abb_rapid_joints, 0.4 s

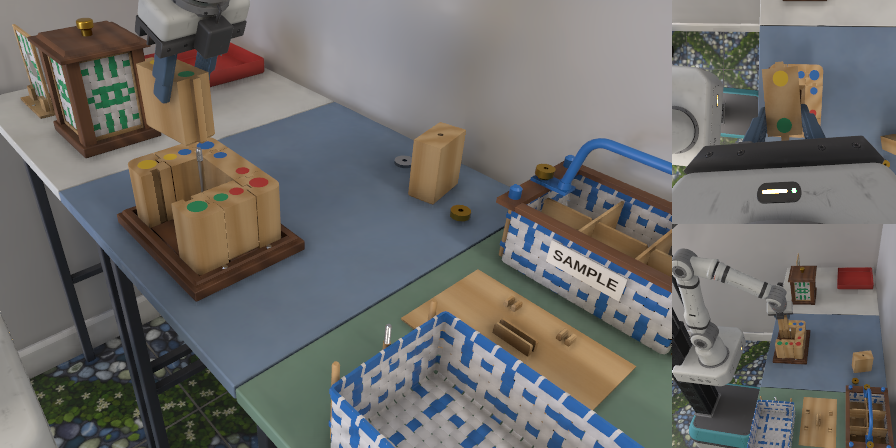R joints -2 1 117 27 68 70, 431 108 246, -7 42 -91, 98 18 0, 43. Torso joints 421. Base. Camera 164 -538 517, 50 65 -57, 80 -60 2
MoveAbsJ [-2.3,0.9,117.5,26.9,67.5,70.3], vmax, fine, tool0;
g_MoveTo 43.4;
Set_torso [421.2];
Set_base [0.0,0.0,0.0];

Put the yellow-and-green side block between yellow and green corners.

MoveAbsJ [-2.9,0.0,128.0,30.9,56.5,70.9], vmax, fine, tool0;
g_MoveTo 34.4;
